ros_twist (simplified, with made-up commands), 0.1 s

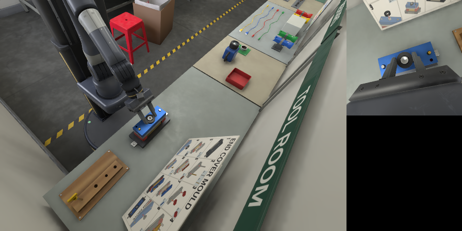R 449 -58 104, 58 -3 -81, -5 -100 0, 43. Base. Camera 711 -314 721, -26 46 -85, 78 62 9

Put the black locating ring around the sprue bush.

twist: {linear: {x: 0.001, y: -0.006, z: 0.000}, angular: {x: 0.00, y: 0.00, z: 0.00}}
gripper: {position: 0.054}
cmd_vel: {linear: {x: 0.000, y: 0.000}, angular: {z: 0.00}}
